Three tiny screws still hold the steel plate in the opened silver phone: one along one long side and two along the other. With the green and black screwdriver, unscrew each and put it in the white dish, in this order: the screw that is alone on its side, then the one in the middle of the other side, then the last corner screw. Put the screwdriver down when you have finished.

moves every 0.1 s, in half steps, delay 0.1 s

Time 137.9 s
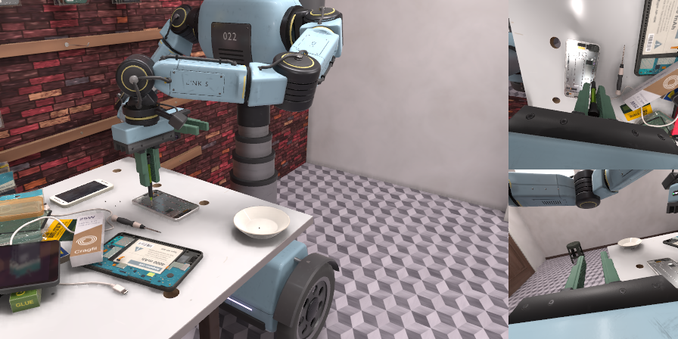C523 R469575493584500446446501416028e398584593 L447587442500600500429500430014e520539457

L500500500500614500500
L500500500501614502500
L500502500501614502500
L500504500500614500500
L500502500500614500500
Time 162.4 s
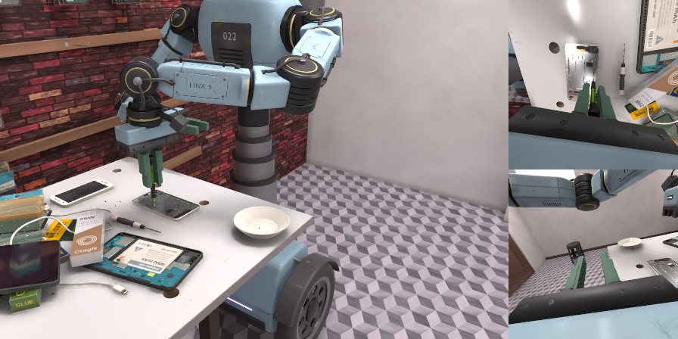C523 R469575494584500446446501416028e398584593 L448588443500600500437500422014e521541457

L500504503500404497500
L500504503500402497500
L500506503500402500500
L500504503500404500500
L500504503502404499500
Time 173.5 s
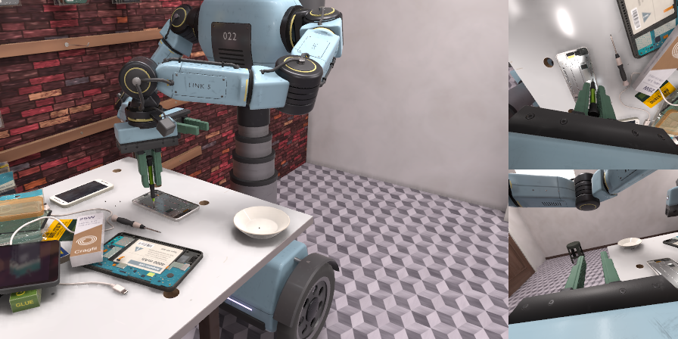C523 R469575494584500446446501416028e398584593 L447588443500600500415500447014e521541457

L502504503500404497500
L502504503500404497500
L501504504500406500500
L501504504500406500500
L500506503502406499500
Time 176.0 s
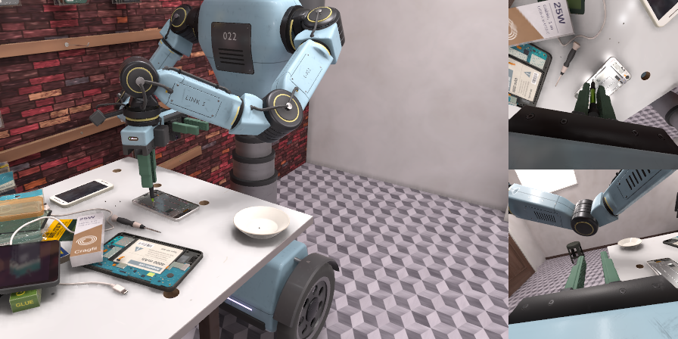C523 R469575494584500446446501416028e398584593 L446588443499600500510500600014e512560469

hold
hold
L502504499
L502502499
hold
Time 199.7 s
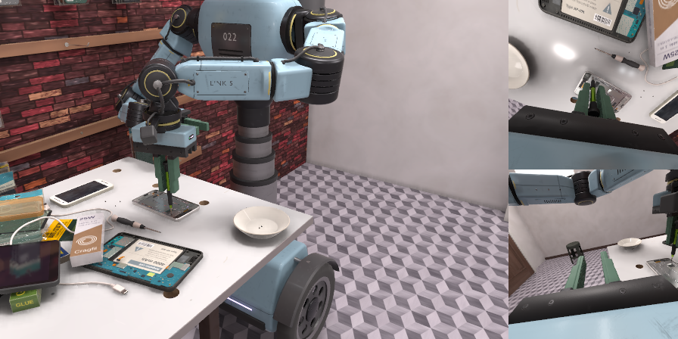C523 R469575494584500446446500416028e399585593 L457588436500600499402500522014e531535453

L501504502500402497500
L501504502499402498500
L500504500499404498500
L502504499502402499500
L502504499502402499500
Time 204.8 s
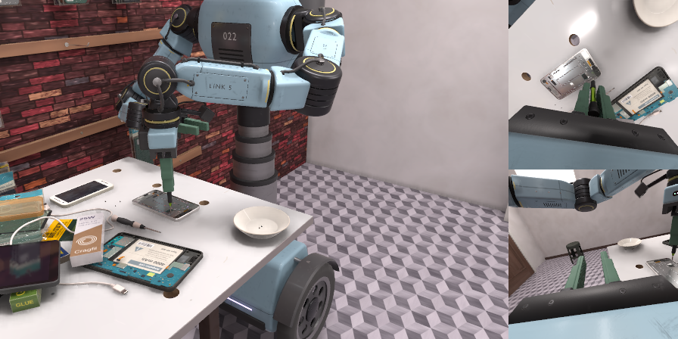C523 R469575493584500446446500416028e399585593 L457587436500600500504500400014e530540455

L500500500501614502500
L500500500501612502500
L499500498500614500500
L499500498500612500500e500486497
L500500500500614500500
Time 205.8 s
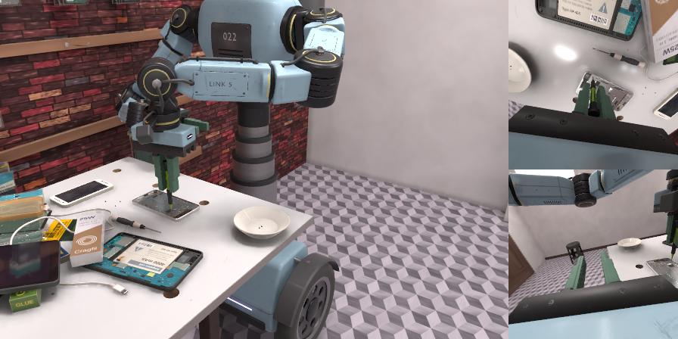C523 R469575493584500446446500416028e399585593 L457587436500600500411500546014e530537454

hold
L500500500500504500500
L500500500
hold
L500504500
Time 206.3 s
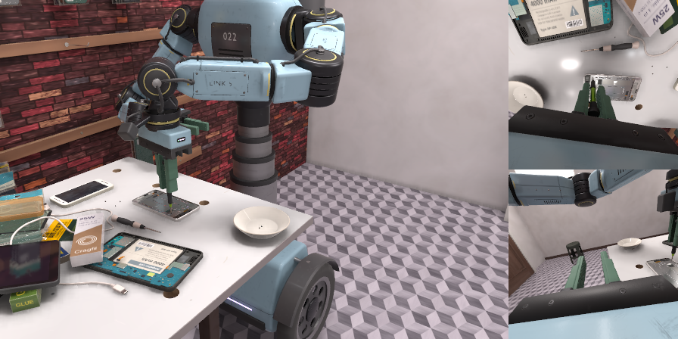C523 R469575493584500446446500416028e399585593 L457587436500600499429500571014e530536454

L500506500
L500506500
L500504500
hold
hold
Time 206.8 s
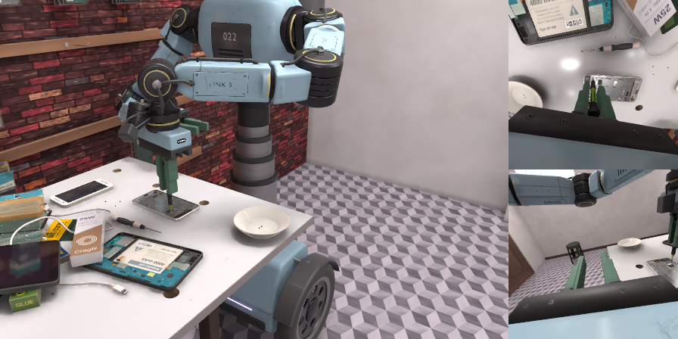C523 R469575494584500446446500416028e399585593 L457588436500600499429500570014e530536454

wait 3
L500506500500482500500
L502504499500444500500
L502504499500416500500
L502504499500406500500
L503504500502402499500
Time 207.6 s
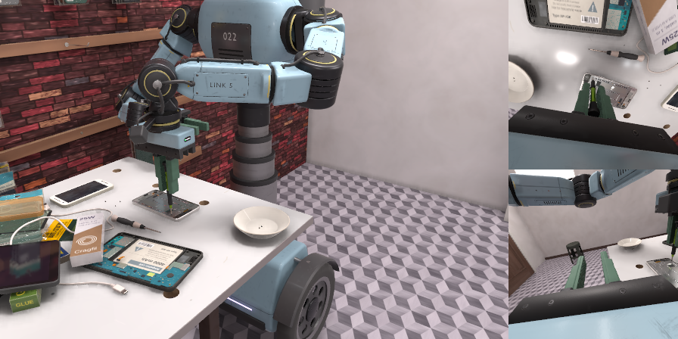C523 R469575493584500446446500416028e399585593 L457588436500600499409500542014e530538454

L501504502502404499500
L501504502500402497500
L501504502499402498500
L501504502500404500500
L503504500500404500500
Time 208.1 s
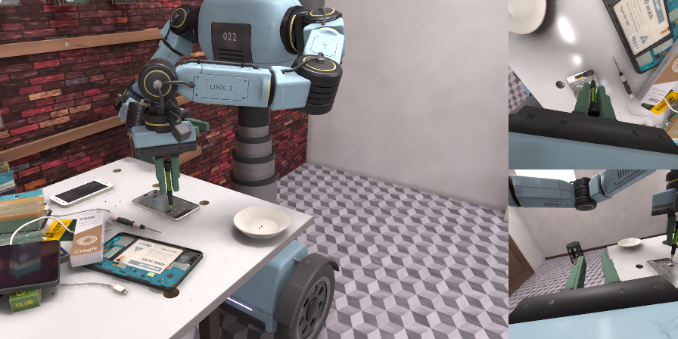C523 R469575493584500446446500416028e399585593 L458588436500600499410500456014e530540455

L501504502502402499500
L501504502502402499500
L501504502502402499500
L501504502502404499500
L501504502500404500500
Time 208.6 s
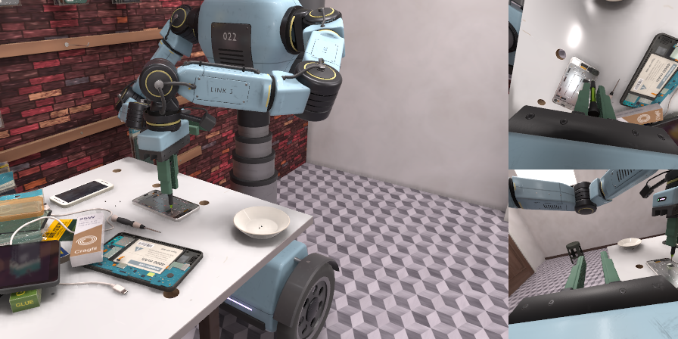C523 R469575493584500446446500416028e399585593 L458588436500600500477500403014e530544456

L501504502500402500500
L501504502502404499500
L498504501502402499500
L498504501500402497500
L498504501500402500500
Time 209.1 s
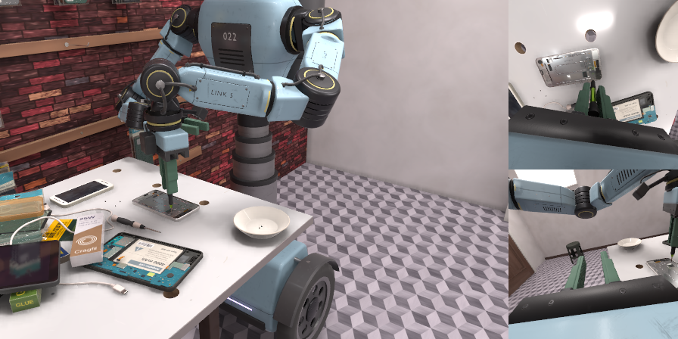C523 R469575493584500446446500416028e399585593 L458588436500600500561500421014e529547457

L501504502500404500500
L500502500500404500500
L498504501502404499500
L498504501500402500500
L500504500500402500500
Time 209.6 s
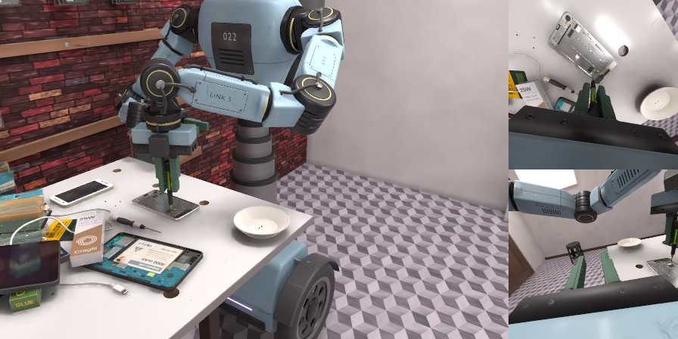C523 R469575493584500446446500416028e399585593 L457588436500600500600500497014e527552459

L500504500500402500500
L500504500500402500500
L500504500500404500500
L500504500500404500500
L499504498502404499500
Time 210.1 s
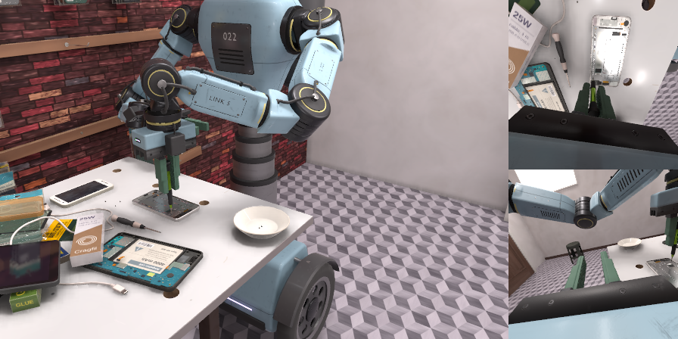C523 R469575493584500446446500416028e399585593 L457588436499600500565501576014e525557462

L499504498502402499500
L500504500500428500500
L500504500500466500500
hold
hold
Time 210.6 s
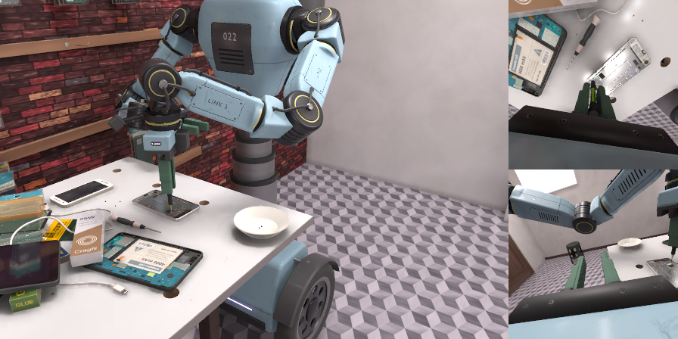C523 R469575493584500446446500416028e399585593 L457588436499600500504500600014e522560465

L501502502
L503496500
L502490499500506500500
L499490498500546500500e514474482
L497496500498588501500e531448465
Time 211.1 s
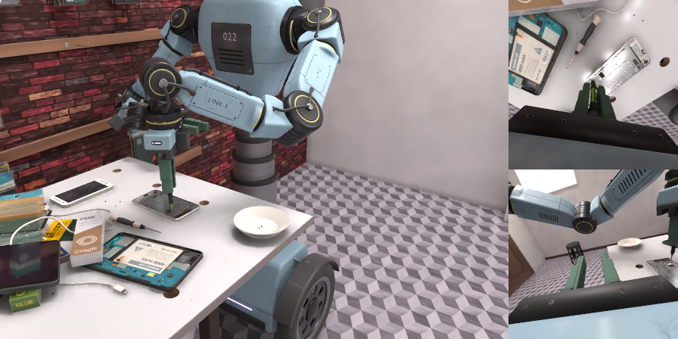C523 R469575493584500446446500416028e399585593 L457587436500600500505500600014e522560465

L500500500500606500500e539430459
L501500502501610502500e529440469
L500500500503610500500
L500498500501612502500
L502500499500612500500
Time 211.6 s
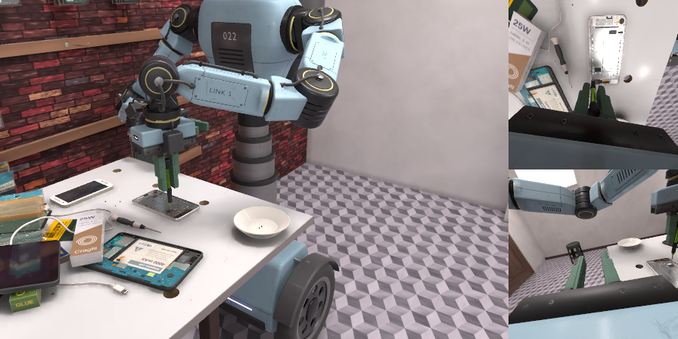C523 R469575493584500446446500416028e399585593 L457586436500600500583500556014e528547457

L502498499500612500500
L500500500500612500500e502482493
L500500500500610500500
L499500498500610500500
L500500500501612502500
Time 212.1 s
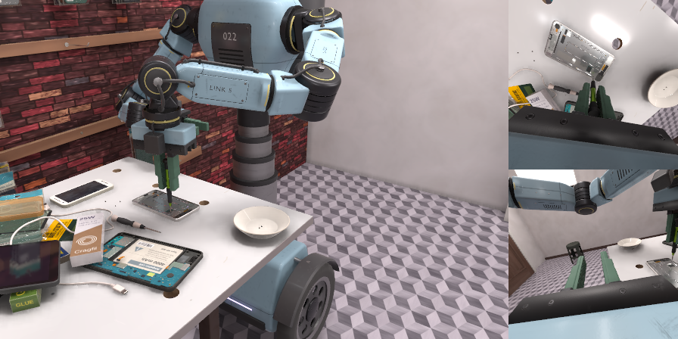C523 R469575493584500446446500416028e399585593 L457586436500600500590500457014e529543456

L500500500501612502500
L500500500500612500500
L499500498500610500500e499482496
L499500498500612500500
L502498499498612501500
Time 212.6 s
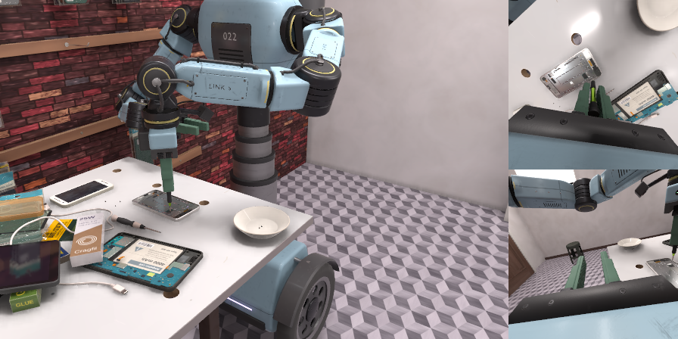C523 R469575493584500446446500416028e399585593 L457587436500600501510501400014e529540455

L500500500498612501500
L500500500500612500500
L500500500500612500500
L500500500501612502500
L500500500501612502500e502484496
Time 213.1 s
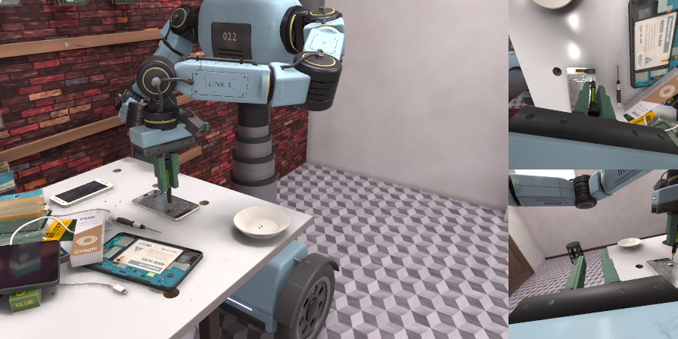C523 R469575493584500446446500416028e399585593 L457586436501600500419500441014e530538454

L500502500500610500500
L500502500500612500500
L500504500500612500500
L499502498501604502500
L500500500501566502500
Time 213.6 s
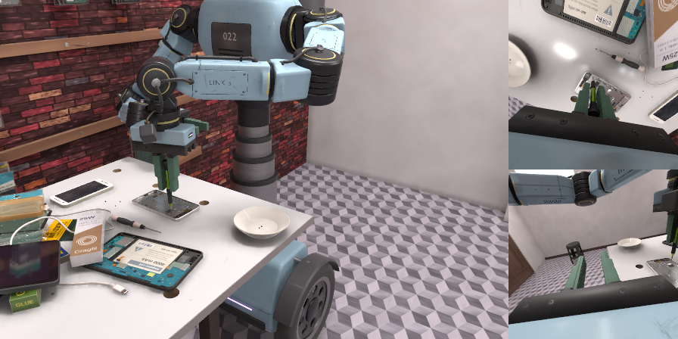C523 R469575493584500446446500416028e399585593 L457587436501600500408501539014e530536454

hold
hold
L500500500500500500500
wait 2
L500504500
L500508500500494500500
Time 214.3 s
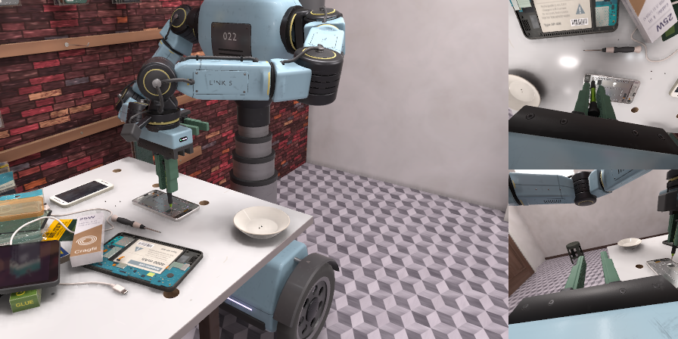C523 R469575493584500446446500416028e399585593 L457587436500600500423500564014e530535454

L500508500500462500500
L500506500499426498500
L502506499499410498500
L503504500500406500500
L503504500500406500500
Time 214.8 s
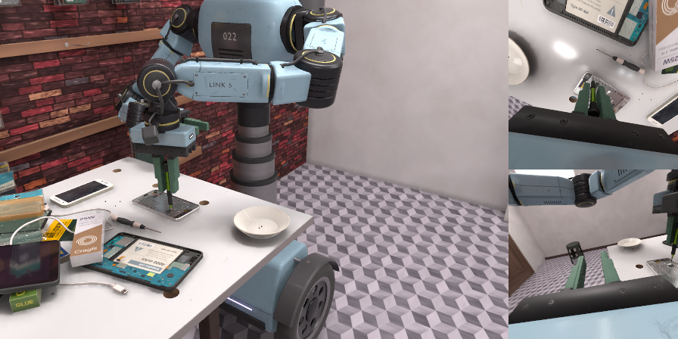C523 R469575494584500446446500416028e399585593 L457588435500600500401500517014e530537454

L503504500500406500500
L501504502500406497500
L501506502502406499500
L501504502502406499500
L501504502500406500500
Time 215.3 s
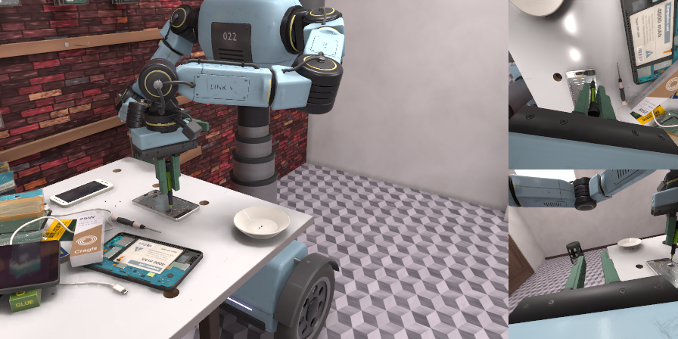C523 R469575493584500446446500416028e399585593 L458588436500600500423500436014e530540454

L501504502499406498500
L501504502502406499500
L501504502502406499500
L500504503500408500500
L500504503499406498500
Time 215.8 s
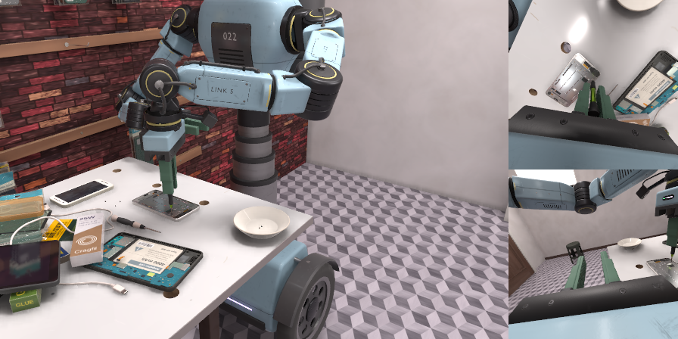C523 R469575493584500446446500416028e399585593 L458588436500600500498500400014e530543455

L500506503502406499500
L500504503502406499500
L500504503500406500500
L500504503500406500500
L498504501500406500500
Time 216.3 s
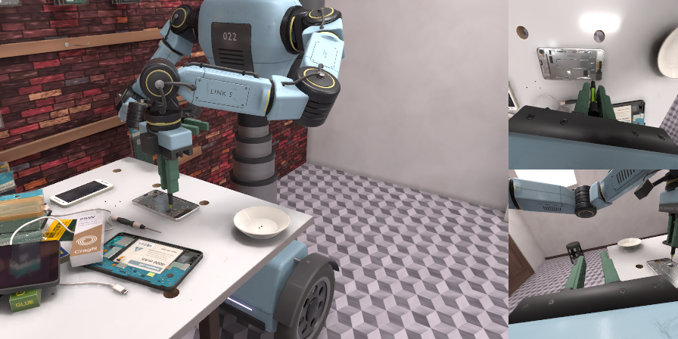C523 R469575493584500446446500416028e399585593 L458588436500600500575500433014e529546457

L498506501502406499500
L498504501502406499500
L500504500500404500500
L500504500500404500500
L499504498500406500500
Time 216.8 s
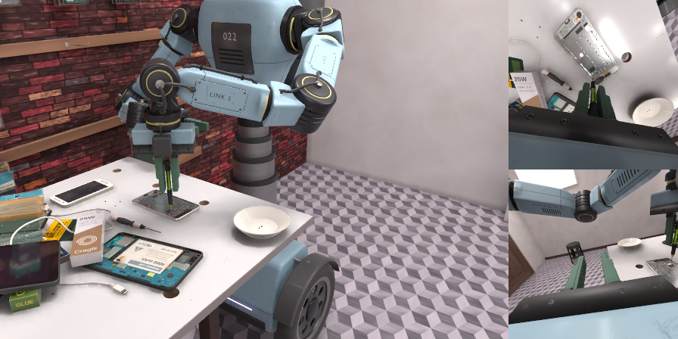C523 R469575493584500446446500416028e399585593 L457588437500600500599500514014e527551458

L499504498500408500500
L499504498500406500500
L499504498500406500500
L499504498500406500500
L500504500499406498500
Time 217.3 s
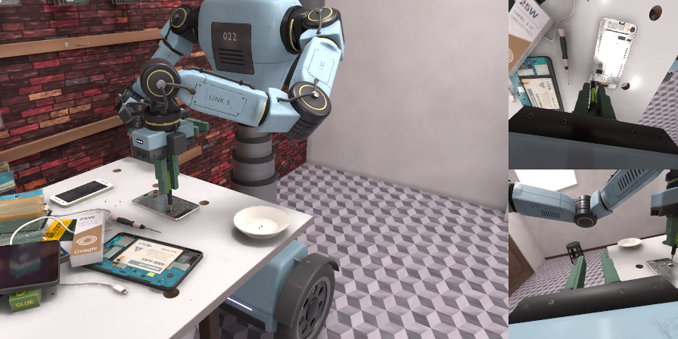C523 R469575493584500446446500416028e399585593 L457588436499600500555500584014e525555461

L500504500499408498500
L500504500500436500500
hold
L500504500500494500500
hold
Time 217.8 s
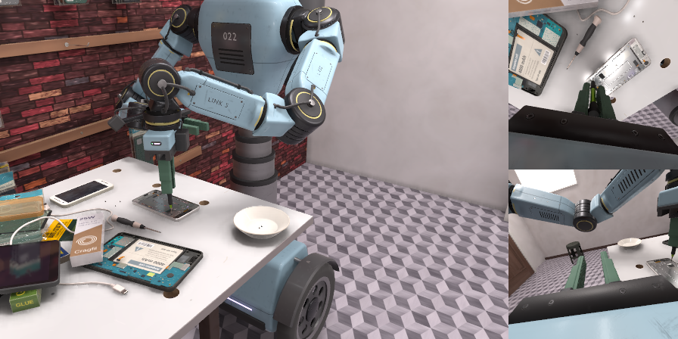C523 R469575493584500446446500416028e399585593 L457588436499600500504500600014e523559464

hold
L500500500
L500494500500502500500
L500492500500538500500e507484490
L499494498500584500500e525452469
L500498500500610500500e531434462
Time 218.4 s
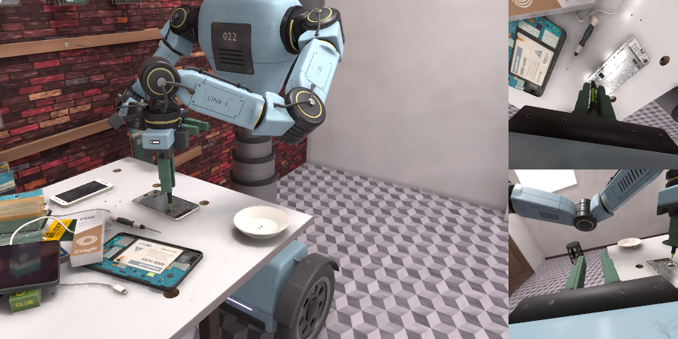C523 R469575493584500446446500416028e399585593 L457587436500600499514501599014e523557463

L502500499503616500500
L500500500503614500500
L500500500501614502500e508480491
L500498500500616500500
L502498499500616500500
